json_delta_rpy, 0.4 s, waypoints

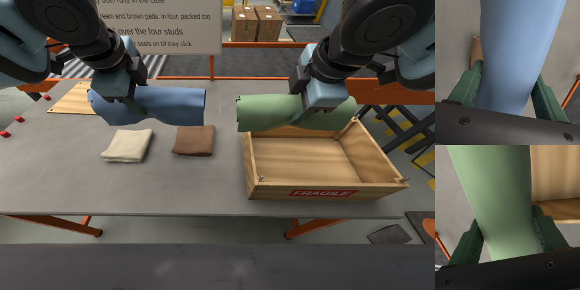R 487 -179 240, 33 -1 -94, -94 1 -33, 57. L 513 183 245, 35 0 -94, 94 -1 35, 56. Base. Head 0 53. Camera 195 0 481, 60 0 -80, 0 -100 0

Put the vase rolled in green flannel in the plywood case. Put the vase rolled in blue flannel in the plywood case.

{"right": {"position": {"x": 0.2, "y": -0.3, "z": 0.5}, "grip": 0.46}, "left": {"position": {"x": 0.2, "y": -0.3, "z": 0.7}, "grip": 0.46}, "base": {"forward": 0.4, "left": -12.4, "turn_left": 0.0}}
